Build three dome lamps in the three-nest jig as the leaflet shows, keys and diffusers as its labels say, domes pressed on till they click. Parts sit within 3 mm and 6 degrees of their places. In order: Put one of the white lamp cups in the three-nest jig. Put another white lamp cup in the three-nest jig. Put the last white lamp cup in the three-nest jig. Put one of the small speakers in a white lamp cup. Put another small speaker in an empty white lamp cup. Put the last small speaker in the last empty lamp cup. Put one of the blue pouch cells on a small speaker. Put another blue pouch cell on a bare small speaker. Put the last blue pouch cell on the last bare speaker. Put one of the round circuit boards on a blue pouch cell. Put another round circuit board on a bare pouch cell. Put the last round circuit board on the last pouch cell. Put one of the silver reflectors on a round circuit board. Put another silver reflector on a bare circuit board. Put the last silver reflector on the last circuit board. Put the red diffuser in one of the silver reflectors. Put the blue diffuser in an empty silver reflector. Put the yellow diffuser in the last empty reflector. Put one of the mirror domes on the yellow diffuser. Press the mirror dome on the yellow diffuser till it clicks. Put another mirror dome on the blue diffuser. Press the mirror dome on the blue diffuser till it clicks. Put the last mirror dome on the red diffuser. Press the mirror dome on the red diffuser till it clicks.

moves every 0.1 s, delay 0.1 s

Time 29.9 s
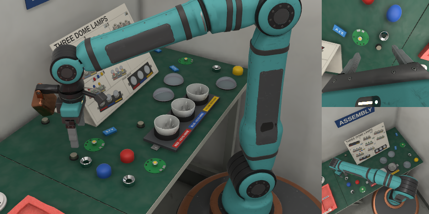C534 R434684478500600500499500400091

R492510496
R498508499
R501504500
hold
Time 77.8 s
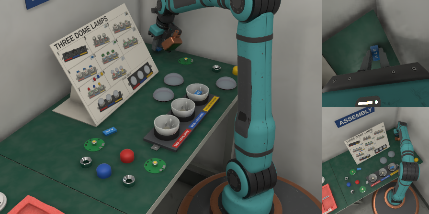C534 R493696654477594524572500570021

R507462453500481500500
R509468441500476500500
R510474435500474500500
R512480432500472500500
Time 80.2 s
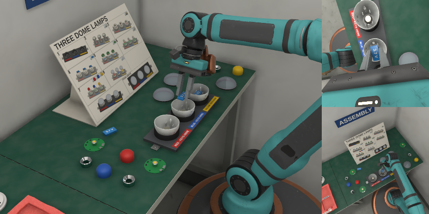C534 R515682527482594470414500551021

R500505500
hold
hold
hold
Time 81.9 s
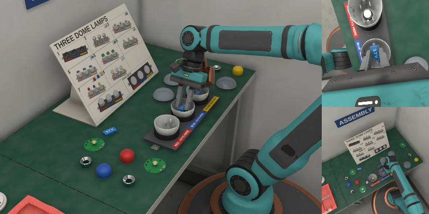C534 R515692526482594470414499551022

hold
hold
R500505500
hold
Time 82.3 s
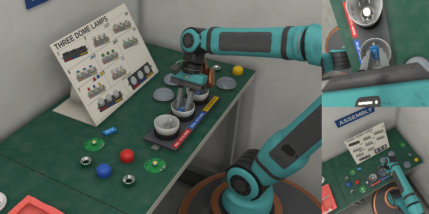C534 R515693527482594471414499551021

R500505500501500499500
hold
hold
hold
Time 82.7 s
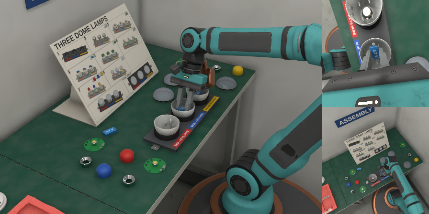C534 R515693527482594471414499551021

hold
hold
R500497499
R500490499
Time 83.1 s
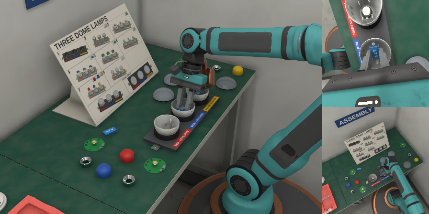C534 R515693527483594472414499551021

R500480499
R500474500
R500476499
R500483500
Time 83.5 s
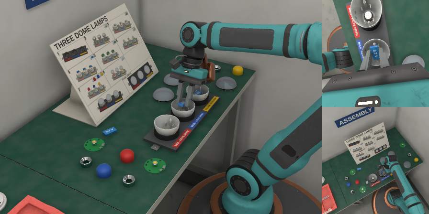C534 R515686527483594472414499551021

hold
R500496500
hold
hold
hold
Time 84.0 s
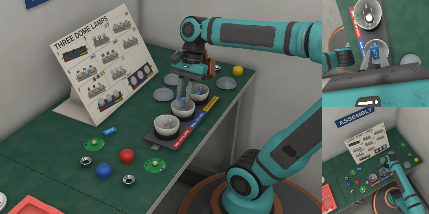C534 R515684527483594472414499551021

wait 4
R500501500502500498500
R500503500505500497500
R500504500509500494500
R501505500512500493500
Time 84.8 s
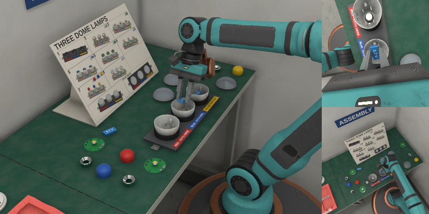C534 R515685527486596477414500551021

R501505500515500491500
R501505501516500491500
R500504501515500492500
R500504501513500493500
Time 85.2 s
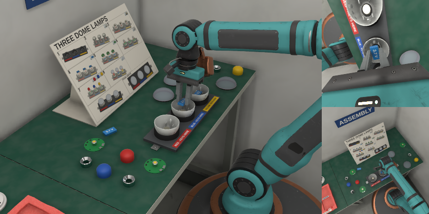C534 R516687527497600495414500551021

R500508500508500495500
R500513500505500497500
R500516500
R500516499
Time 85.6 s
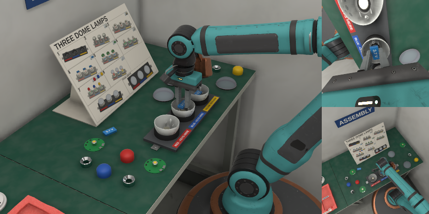C534 R516691527502600503414500551021

R500513499
R500511499
hold
hold
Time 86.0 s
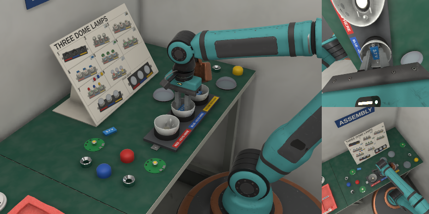C534 R515694527502600503414500551021

hold
hold
R501507500
R501510500
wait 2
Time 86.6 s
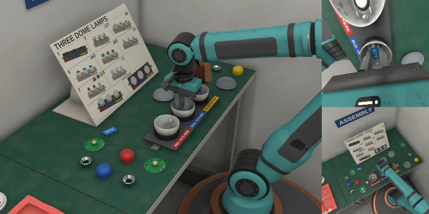C534 R516695527502600503414500551021

R500504500
R500501500
R500500500
hold
hold
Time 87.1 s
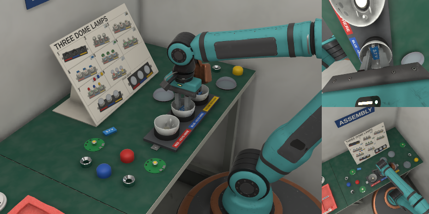C534 R516695527502600503414500551021

R500501499500501500510
R500501499500501500508
R500499499
R500491500
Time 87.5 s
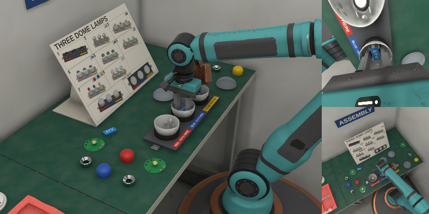C534 R516695527502600503414500552029

R500483500
R499476499
R497474498
R487475495500502500500
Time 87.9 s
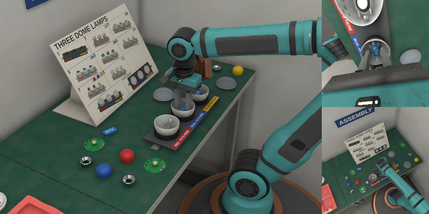C534 R515688527502600503414500552029

R475479492500504500500
R460484487499507500500
R450489483499509500500
R443492480499511501500
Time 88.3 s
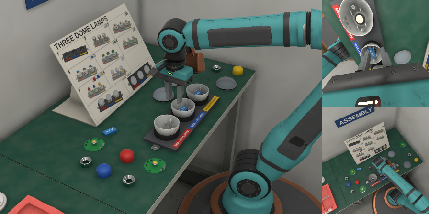C534 R503682523502600503418500558029

R440494479499511501500
R439496479499511501500
R438499479499511501500
R438501479499512502500
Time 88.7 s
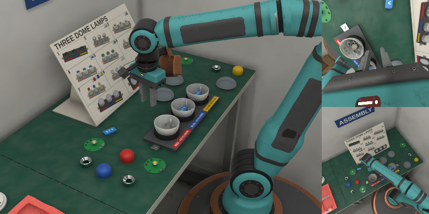C534 R482680516502600502427500568029

R440503479498512502500
R446505481498510502500
R454507483499509501500
R466509488499506501500
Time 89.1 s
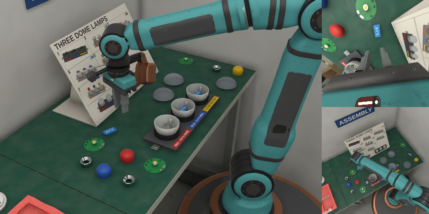C534 R464682510501600500436500577029

R477510492500504501500
R489511496499502501500
R496509498
R501506499
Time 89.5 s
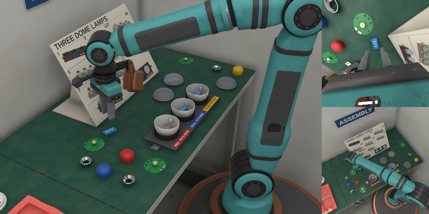C534 R455686508500600500440500580029

hold
hold
R501499500
hold
R501500500500500500511
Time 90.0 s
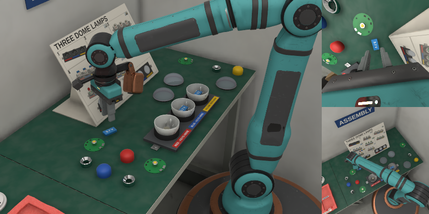C534 R455687508500600500440500580029

R501505500
R501511500
R501520500501500500500
R501526500
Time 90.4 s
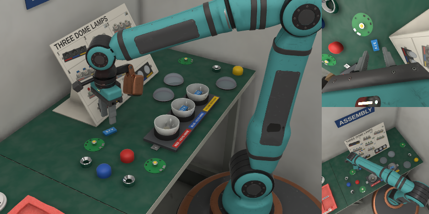C534 R455691508500600500440500580040

R501528499
R501526499
R501519500
R501513500
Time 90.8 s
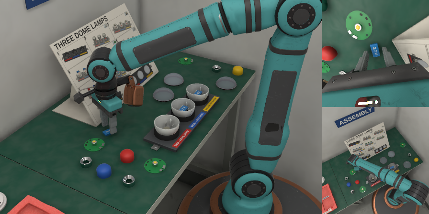C534 R455701508500600500440500580040

hold
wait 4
R502499500
hold
hold
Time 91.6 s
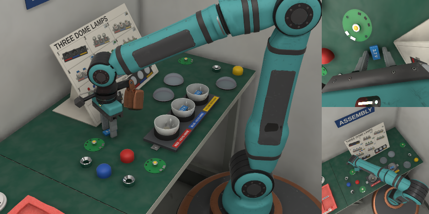C534 R456702508500600500440500580040

hold
R501499501500500500477
hold
hold
hold
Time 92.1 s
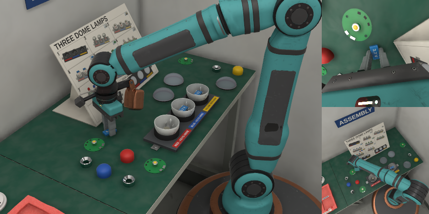C534 R456702508500600500440500580021

R501497499
R501490499500500500494
R502481499
R507468500500499500500
R513458499500497500500
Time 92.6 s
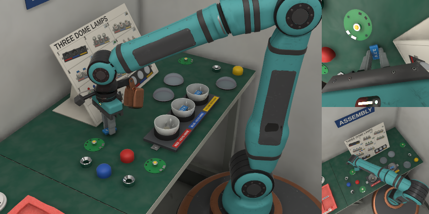C534 R456700508500600500440500580021

R527453498500494500500
R540455497500490500500
R554465496500487500500
R561476495500485500500
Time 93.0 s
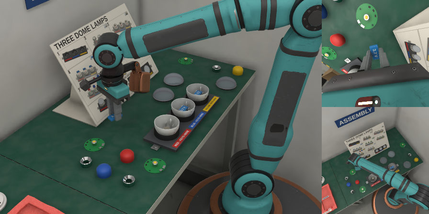C534 R465683507500600501433500574021

R566489494500485500500
R566496494500485500500
R561502495499486500500
R552505496499487499500
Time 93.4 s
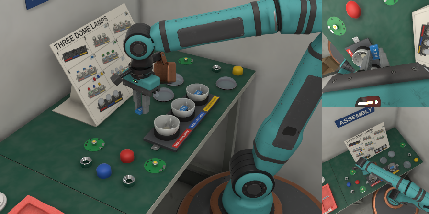C534 R488679505499600501421499561021

R538509497500491499500
R525511497500494499500
R512511498500497500500
R504509499
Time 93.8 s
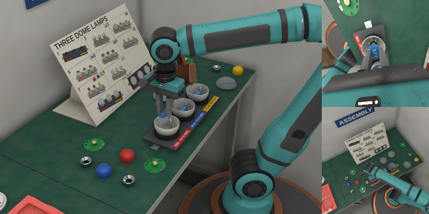C534 R501682504500600500414500551021

R500506499
hold
hold
hold
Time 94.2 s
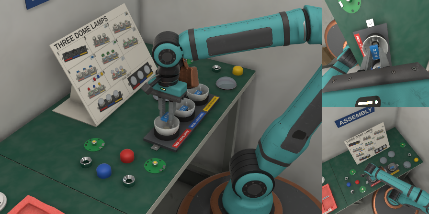C534 R502685503500600500414500551021

hold
hold
hold
R499500499
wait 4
